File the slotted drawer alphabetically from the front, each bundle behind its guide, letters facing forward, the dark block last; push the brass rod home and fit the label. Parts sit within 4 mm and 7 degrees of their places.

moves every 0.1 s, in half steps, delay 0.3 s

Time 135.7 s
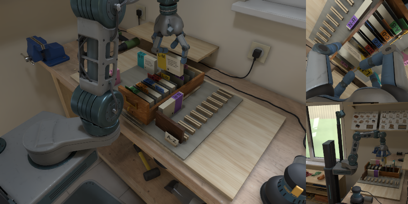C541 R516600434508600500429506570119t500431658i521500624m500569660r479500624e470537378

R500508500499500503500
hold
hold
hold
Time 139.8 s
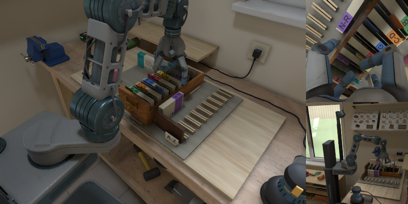C541 R518616430500600500443500582143t500419658i521500624m500581658r479500624e474537372

R504486435498586501500
R507494436500586500500
R505512437500584500500e487496461
R503528442498576501500
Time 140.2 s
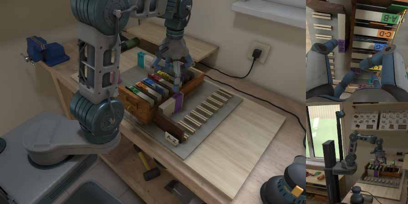C541 R519612416500600500503500600143t500419658i521500624m500581658r479500624e469535363

R503532454498560501500
R502526471500540500500
R501516486500520500500
hold
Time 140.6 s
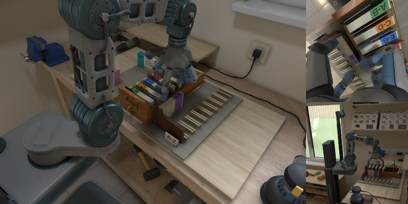C541 R520616403500600500558500582143t500419658i521500624m500581658r479500624e467534356

R500500500
hold
hold
hold
